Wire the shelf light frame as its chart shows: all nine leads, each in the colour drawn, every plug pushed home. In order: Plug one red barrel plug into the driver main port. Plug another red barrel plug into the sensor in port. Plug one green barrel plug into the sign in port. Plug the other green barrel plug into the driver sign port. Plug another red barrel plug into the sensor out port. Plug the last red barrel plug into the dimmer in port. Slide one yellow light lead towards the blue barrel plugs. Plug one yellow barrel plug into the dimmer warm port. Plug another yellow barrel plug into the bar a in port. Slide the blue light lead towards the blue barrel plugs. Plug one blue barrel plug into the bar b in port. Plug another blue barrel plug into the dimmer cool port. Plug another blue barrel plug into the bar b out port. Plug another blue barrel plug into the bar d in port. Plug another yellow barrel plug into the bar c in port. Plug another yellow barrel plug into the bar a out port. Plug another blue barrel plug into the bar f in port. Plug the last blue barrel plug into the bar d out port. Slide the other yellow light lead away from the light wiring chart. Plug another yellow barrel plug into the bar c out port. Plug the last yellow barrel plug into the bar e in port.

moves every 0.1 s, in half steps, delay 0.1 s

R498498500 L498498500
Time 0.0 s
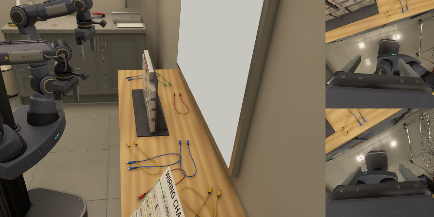C532 R414656498500600500476500403110e341594468 L418631577500600500476500403110e345592596

R498494500 L498494500
R498480500e500482500 L498480502e500482500
R498464502e500464500 L498464502e498464500
R498450502e500454500 L498450500e500454500
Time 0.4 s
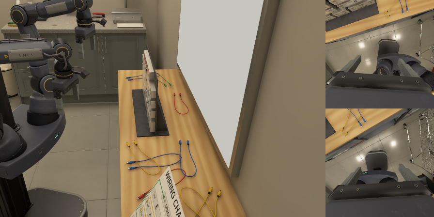C532 R414653498500600500476500403110e341593468 L418628578500600500476500403110e345591596

R496448499e500456500 L496446499e502456502
R498450500e500458500 L498450500e502458502
R498456502e500458500 L498458500e500458500
R498466502e500458500 L498468500e496458497
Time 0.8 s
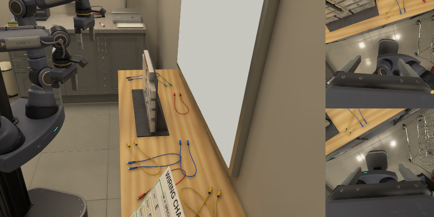C532 R414643498500600500476500403110e341583468 L418617577500600500476500403110e345581596

R498484500e500470500 L496482501e494470497
hold
L498498500
hold
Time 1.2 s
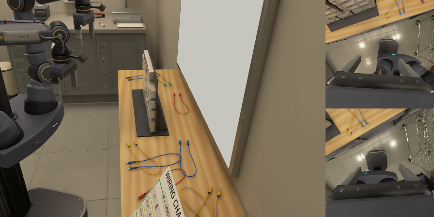C532 R414640498500600500476500403110e341577468 L418614577500600500476500403110e344575596

hold
E499500
E486501
E460503
E432505
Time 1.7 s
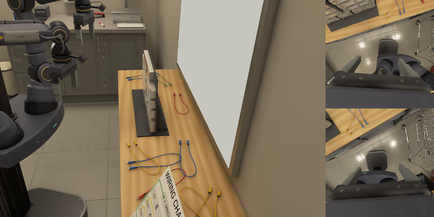C532 R414640498500600500476500403110e341577468 L418614577500600500476500403110e345575596

E418506
E427506
E453504
hold
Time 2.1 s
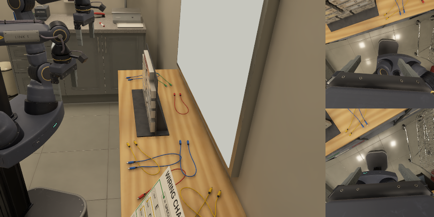C532 R414640498500600500476500403110e341577468 L418614577500600500476500403110e345575596

hold
hold
hold
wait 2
R505508495499508498460 L504516493499508498460
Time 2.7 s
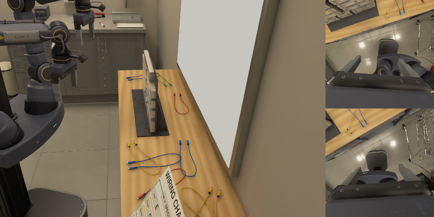C532 R414640498500600500476500403110e341577468 L418614577500600500476500403110e345575596

R512518489499518496460 L510536485498518494460
R522532482498532494460 L521560476498532492460
R531542475498542492500 L529576468496542491500
R538550471498546492460 L534588462493548489500
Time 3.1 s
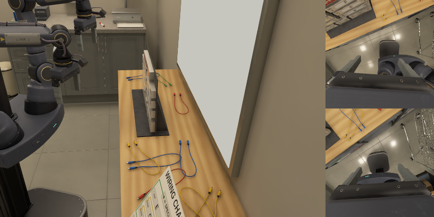C532 R416644496502600499463500407099e343577468 L421622574503600499463500407110e345575598

R539552469496550491460 L534594458491550488460
R534548470496548491460 L533590460491548488460
R531540475496540493500 L530578465493542489460
R522530482497530495500 L520556474494532493500
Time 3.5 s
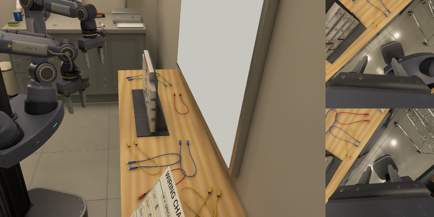C532 R425655489507600495433501426042e348578470 L428641566509599492433500426070e355577608

R513520488497520497500 L512536482495520495500
L504516491497510497500
R498500499
hold
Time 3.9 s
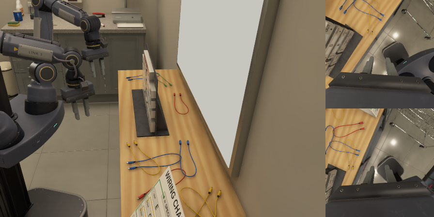C532 R429659487508599492422501437030e351578471 L432650562510599487422500437034e363579615

hold
hold
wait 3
R494498500 L496498501
hold
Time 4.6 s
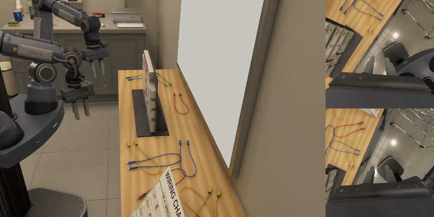C532 R429659487508599492422501437030e351578471 L432650562510599487421500438030e363579615

R496498501 L496498501
hold
hold
hold
B504495504
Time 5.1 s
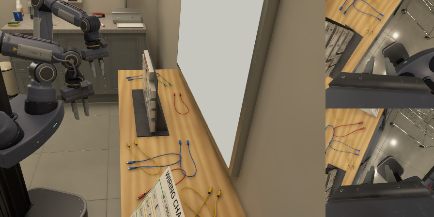C532 R428659487508599492422501437030e351578471 L432650562510599487421500438030e363579614

B510487512
B517477521
R501500494500502500500 B524469528
R499500494 B531461535
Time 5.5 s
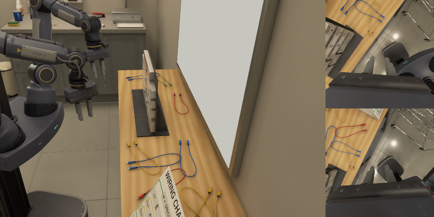C532 R434659484509599492425501434030e356578466 L434650559511599487424500435030e363579610

B536456540
B540451545
B541449547
B541449547
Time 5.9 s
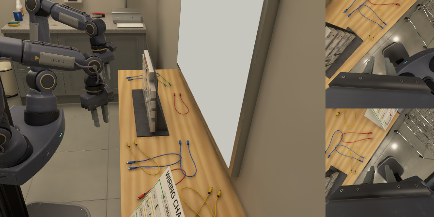C532 R452659474510599493433501425030e375578448 L442650549513599489433500426030e365579592

B541451546
B539453544
B535456540
B529463534
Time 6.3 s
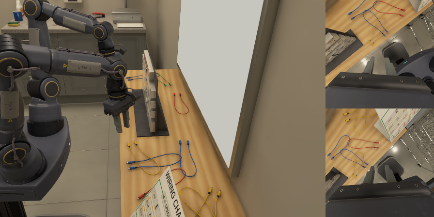C532 R472659467510599495444501417030e400578431 L453650540514599491443500418030e370579572

B523470528
B516479519
B509489510
hold
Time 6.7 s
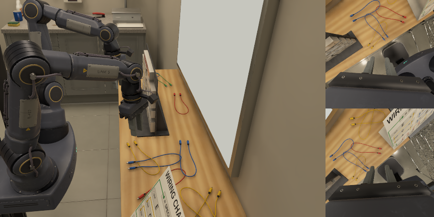C532 R483659463510599496450501413030e415578422 L459650535514599492450500414030e374578559

hold
hold
hold
hold
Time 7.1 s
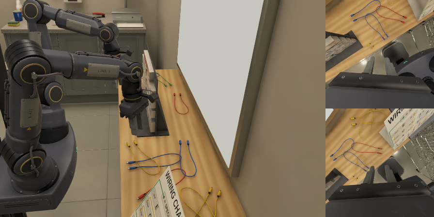C532 R483659464511599495450501413030e417578421 L458650536515599492450500413030e375578559

R517504490500510498500 L510512487497510496500
R541512481500522496500 L521528474493520493500
R570522468501534494500 L535550460489532491500
R592528459499544492500 L547566447485544488500
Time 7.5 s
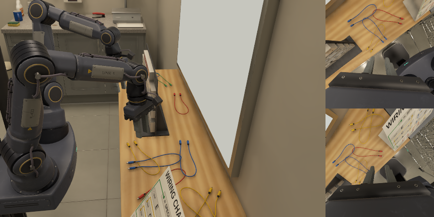C532 R489661461512599494441503419030e419579423 L462654532517598487441499419030e379580564

R602530452499552492500 L548574433484550486500
R609532449497556492500 L548578423484554486500
R607532446497554492500 L542580420483556488500
R607534446495556489500 L536582418485558490500
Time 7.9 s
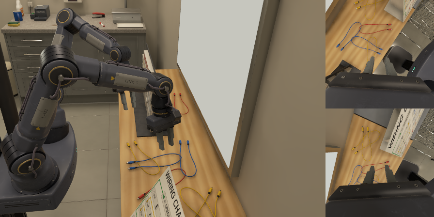C532 R512668452514598488415505447030e432584431 L473671518517594469415498447030e400593581

R597540449493558491500 L532580417485556492500e625598519
R585546450493558493500 L530580415487556494500e622608505
R568556452491558495500 L528582419487556494500
R550564456488560497500 L526582421486558496500
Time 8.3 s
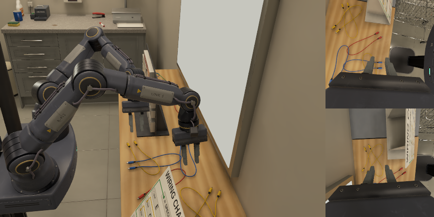C532 R532677441511597478401508487030e450596439 L480689500505589454401498486030e427614586

R527574461488560499500 L525584424488558499500
R509582463488558501500 L527586427490558499500
R490590465489558505500 L526588431492558501500
R476594467489558507500 L524586434494556501500
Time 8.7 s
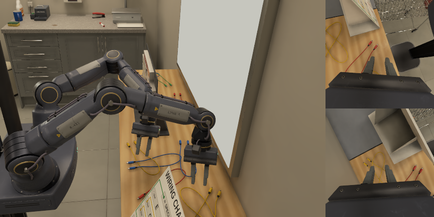C532 R538694433498594467405508530030e463613445 L487707484484585449405499530030e448638577

R465594472491554509500 L521582440494552501500
R460590477491550509500 L520576448494548501500
R468566482493538507500 L514556463496536500500
R477544489497524506500 L507536477498524500500
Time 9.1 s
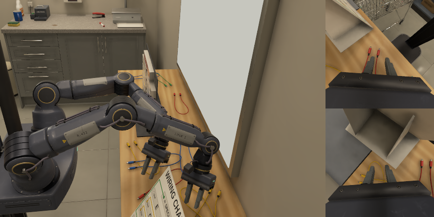C532 R531714427478591465423506563030e471628446 L492724472464582456422499563030e461657557

R488518497500512502500 L501514490
L500504498500504498500
L500498502500500498500e500506498
Le500510500
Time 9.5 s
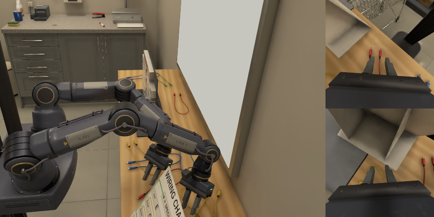C532 R529718426474590466428505569030e473633446 L493728470461582458428500569030e463662550

hold
R496498500
hold
hold
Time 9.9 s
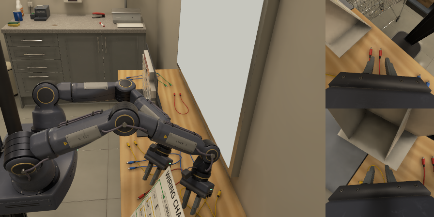C532 R529718426474591466428505569030e472633446 L493728470461582458427500568030e462663550

L491512493500502500500
L482528486
L474542481500504500500
L472546481500504500500
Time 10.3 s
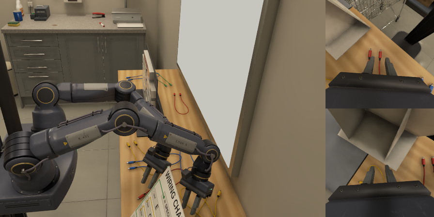C532 R529718426474591466428505569030e472632445 L490732468460582459428500569030e463664549

L478538483
L485528488500502498500
L489524493
L493520495500500500469
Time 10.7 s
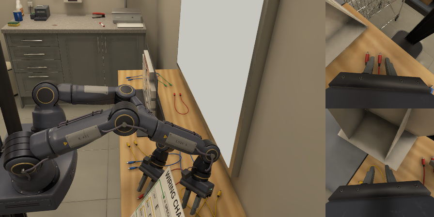C532 R529718426474591466428505569030e472632446 L487740465459582460430500571030e463668547

L496512500
hold
hold
hold
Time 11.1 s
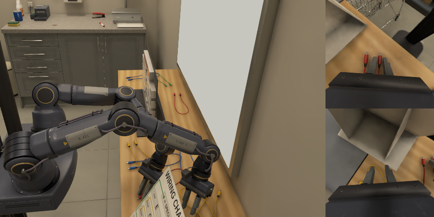C532 R529718426474591466428505569030e472632446 L486742464459582460429500571012e463670546

hold
L498494500
L500480504
L501462510500498500500
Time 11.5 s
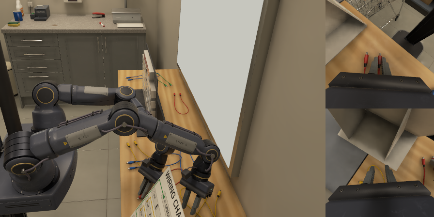C532 R529718426474591466428505569030e472633446 L486741464459582460429500571010e463670546

L502448516500494498500
R496500503 L502442518500494498500e494472534
R482504518498500502500 L503444525498492496500e493474537
R465508536497500506500 L508446533497488494500
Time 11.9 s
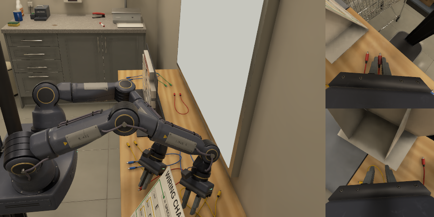C532 R529718426474590466428505569030e472632446 L487731468462583458427501568010e462664551

R446512560495502507500 L512448548493482487500
R430518578495504509500 L514450564492478481500
R417522591495502511500 L520448585491470471500
R414522592495502511500 L524450598490464465500
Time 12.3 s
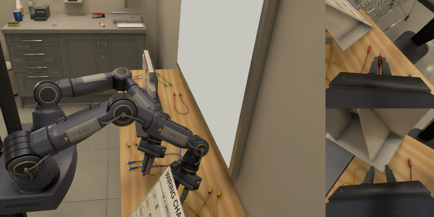C532 R517722440468587464429503570030e469629454 L490720479478584450419512557010e457655566

R417522591495504511500 L524454600492462463500e418448611
R426520582495504511500 L521458589494464467500
R445516558495502507500 L517470562497474475500
R463510536497500506500 L511480540500484484500
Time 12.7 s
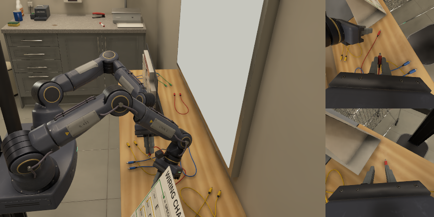C532 R500727458460583460430501571030e464628466 L495711499514582445413537532010e441643589

R482504514 L504490517501492492500
hold
L498500498
hold
R498498500
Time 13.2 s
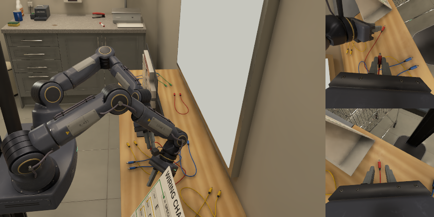C532 R497728461459582460430500571030e463629470 L496709503521581446413541528010e436639592

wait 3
L500498498
R500500498
hold
hold
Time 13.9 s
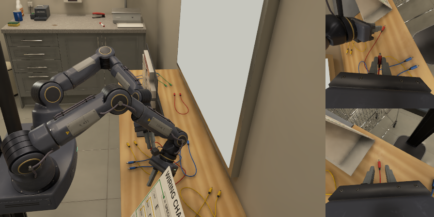C532 R497728461459582460430500571030e463629470 L496709503521582446413541528010e436639592

R498498498
hold
R497506496
R491522489
R488536484
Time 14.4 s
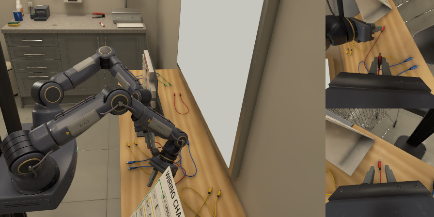C532 R497729461459582460430500571030e463629470 L496709503521582446413541528010e436639592

R488544482
R488544484
R489536489500498498500
R491526493e506514497
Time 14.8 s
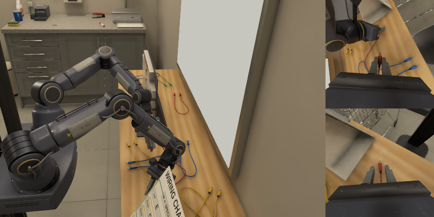C532 R495738458459582459430500571030e465633470 L496709503521582446413541528010e436639592

R495520493
R497514494
hold
hold
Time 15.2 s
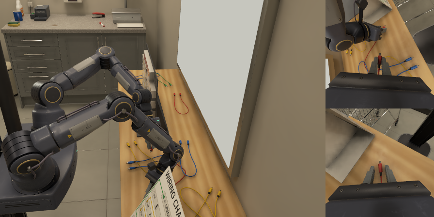C532 R494742457460582459429500571030e466636469 L496709503521582446413541528010e436639592

R498500500500500500470
hold
hold
hold
hold
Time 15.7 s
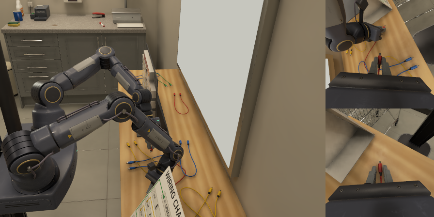C532 R494742457460582459429500571012e466636469 L496709503521582446413541528010e436639592

hold
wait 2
R498476500 L505488507
R500450500 L512474516
R503432504 L516462520
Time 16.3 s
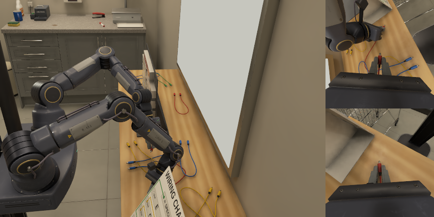C532 R494741457460582459429500571010e465635469 L497708503521581446413541528010e435639592

R507426509 L518452520
R514412516 L516442516
R521400523 L510432513500498502500
R529386530 L499420512500494504500e484466500
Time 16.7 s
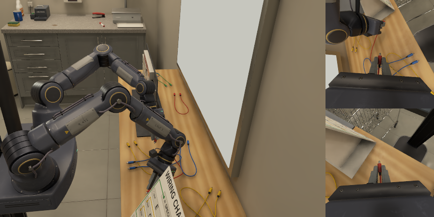C532 R495727459460582459429500571010e462625469 L500700508521581446413541528010e433636593

R530380534 L488414517501486506500e473454503
R532376536 L474436529503472512500
R530382536500498500500 L463468538500462518500
R526394537498484498500 L460490544497456522500
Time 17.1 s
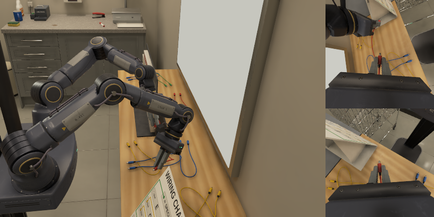C532 R503700467460582459429501571010e458618468 L498683512523583449408536518010e427626594

R516412538495466495500 L460500546497456522500
R500452530493450493500 L460504546497458522500
R491486523493440489500 L458504545495456522500
R485502520495438487500 L459504543492456519500
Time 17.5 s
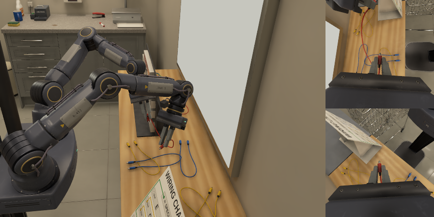C532 R506682474473582449415505553010e453614472 L490682522525586455403521486010e415616596

R483504520495438487500e438448513 L460504544490458519500
R484506518497436488500 L460504544490456519500
R486506518500436486500 L460504544490456519500e443480503
R486504518502440486500 L463504538488462515500e447484504
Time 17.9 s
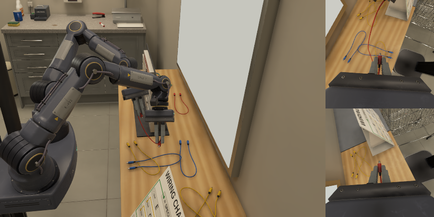C532 R503683479506581442401514509010e439602476 L482684532527586457411505454010e402609596

R486504518501446488500 L470504533488468513500e453486502
R488504513503460492500 L479500524493476507500e468488498
R491504507503472494500 L486500514495484505500
R496500502 L493500505
